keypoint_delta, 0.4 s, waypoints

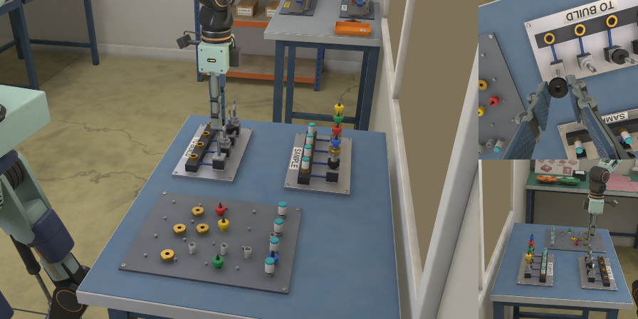R -46 535 1094, 0 100 0, 19 0 98, 26. Base. Camera 673, 0 51 86, 100 0 0

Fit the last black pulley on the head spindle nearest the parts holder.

R500519498501500508498500494 B500500500
